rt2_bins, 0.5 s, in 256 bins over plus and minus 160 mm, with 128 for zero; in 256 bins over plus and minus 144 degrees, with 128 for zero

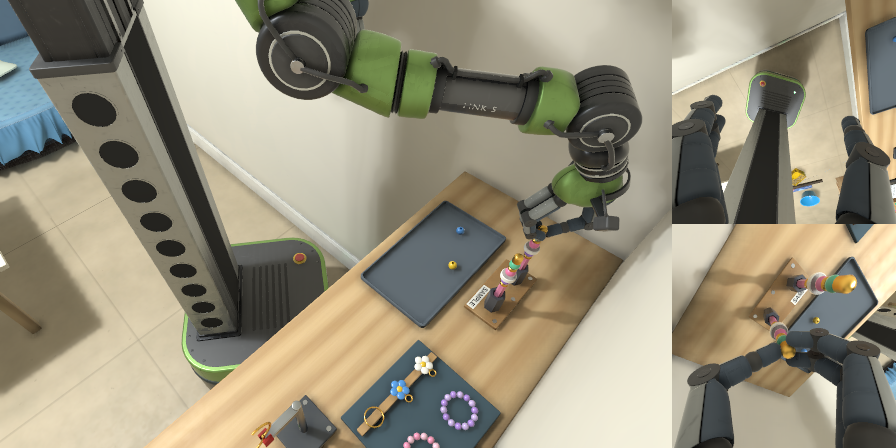R 564 -365 143, -24 3 -97, -97 11 24, 3, tips 0 -10 129, 12 10 131, -12 8 130. L 319 23 255, 2 -2 -100, 18 -98 2, 126, tips 0 75 145, 12 -74 147, -12 -74 147. Base. Camera 202 -733 669, 6 64 -77, 99 -13 -3

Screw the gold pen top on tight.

0 127 128 128 128 128 165 232 128 121 130 128 136 131 128 134 129 128 128 128 128 128 128 0 128 128 128 128 128 128 128 128 128 128 128 128
